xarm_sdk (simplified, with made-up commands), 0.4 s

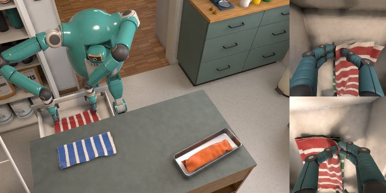R 278 -368 755, 3 0 -100, -100 2 -3, 0, tips 0 -7 141, 12 8 143, -12 8 143. L 277 -117 754, 3 0 -100, 100 -2 3, 20, tips 0 19 145, 12 -18 147, -12 -18 147. Base. Camera 1396 -152 2101, -62 22 -76, 34 94 -1
right.set_servo_cartesian([278.5, -367.8, 755.1, -178.4, 0.1, -91.0])
right.set_gripper_position(0)
right.move_thumb(0.0, -7.4, 140.9)
right.move_index(11.5, 8.2, 143.4)
right.move_middle(-11.5, 8.4, 143.2)
left.set_servo_cartesian([276.9, -116.9, 754.3, 178.5, -0.3, 89.1])
left.set_gripper_position(136)
left.move_thumb(0.0, 19.2, 145.2)
left.move_index(11.5, -18.2, 146.7)
left.move_middle(-11.5, -18.1, 146.9)
base.move(0.0, 0.0, 0.0)

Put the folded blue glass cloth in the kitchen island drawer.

right.set_servo_cartesian([269.3, -367.9, 756.8, -179.3, -0.2, -91.0])
right.set_gripper_position(37)
right.move_thumb(0.0, -11.8, 144.1)
right.move_index(11.5, 9.5, 145.2)
right.move_middle(-11.5, 9.9, 145.0)
left.set_servo_cartesian([270.4, -117.7, 756.1, 179.4, -0.3, 89.0])
left.set_gripper_position(137)
left.move_thumb(0.0, 19.6, 145.1)
left.move_index(11.5, -18.6, 146.5)
left.move_middle(-11.5, -17.6, 146.4)
base.move(0.0, -0.2, 0.0)
